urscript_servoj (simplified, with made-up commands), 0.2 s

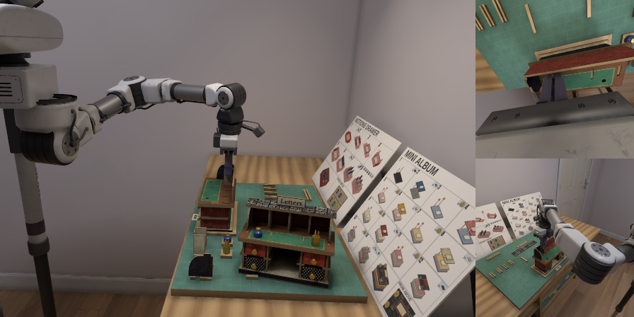R joints -68 103 83 112 80 96 -35, 685 104 152, 1 10 -99, -17 -98 -10, 3. Torso joints 610. Base. Camera 544 -921 506, 15 94 -29, 99 -15 3
servoj([-1.1824, 1.7894, 1.4416, 1.9507, 1.3976, 1.6754, -0.6083])
rq_move(249)
set_torso([0.610])
set_base([0.000, 0.000, 0.0000])

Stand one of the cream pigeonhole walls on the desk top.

servoj([-1.2053, 1.7565, 1.4289, 1.9234, 1.3686, 1.6647, -0.5637])
rq_move(255)
